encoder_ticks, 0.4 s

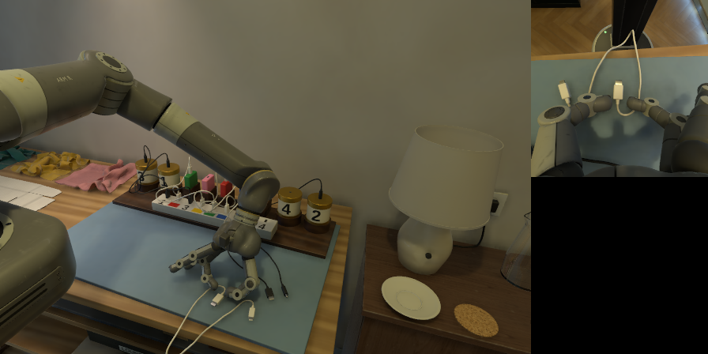R joints -22 87 -54 93 -92 -90 64, 436 -138 27, -52 12 -84, 11 99 7, 22, tips 0 -24 157, 30 124 157, 0 22 160, -30 124 157. Torso joints 971. Base. Camera -74 -423 627, 84 30 -45, 36 -93 4
1800,3043,1432,3101,996,1030,2778,22,0,-24,157,30,124,157,0,22,160,-30,124,157,971,0,0,2048

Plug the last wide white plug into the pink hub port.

1805,3051,1438,3093,999,1035,2780,22,0,-23,158,30,124,158,0,22,160,-30,124,157,971,0,0,2048
